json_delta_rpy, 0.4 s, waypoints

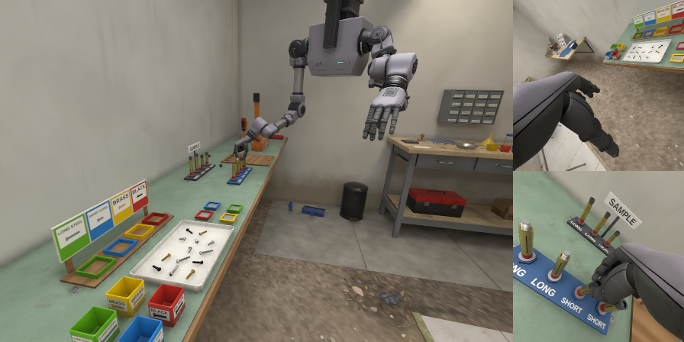R 396 -347 91, 0 1 -100, 55 -83 -1, 12, tips 15 33 125, 22 60 126, 5 60 125, -12 43 57, -28 40 52. L 592 425 353, 0 0 -100, -100 0 0, 96, tips 15 12 123, 26 -105 124, 5 -106 125, -16 -106 122, -40 -102 103. Base. Camera 1387 642 464, -72 -63 -31, -66 75 2

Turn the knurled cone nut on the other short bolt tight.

{"right": {"position": {"x": 1.0, "y": 2.2, "z": -0.5}, "rotation": {"roll": -0.9, "pitch": 0.1, "yaw": -54.0}, "grip": 0.00, "thumb": {"thumb_x": 1.0, "thumb_y": 4.9, "thumb_z": -2.0}, "index": {"index_x": 0.0, "index_y": -3.0, "index_z": -1.0}, "middle": {"middle_x": 0.0, "middle_y": -1.0, "middle_z": 0.0}, "ring": {"ring_x": 0.0, "ring_y": -1.5, "ring_z": 1.9}, "little": {"little_x": 0.0, "little_y": -1.0, "little_z": 2.0}}, "left": {"position": {"x": 0.0, "y": 0.2, "z": 0.2}, "thumb": {"thumb_x": 0.0, "thumb_y": -0.1, "thumb_z": 0.0}}, "base": {"forward": -0.3, "left": -0.2, "turn_left": 0.0}}
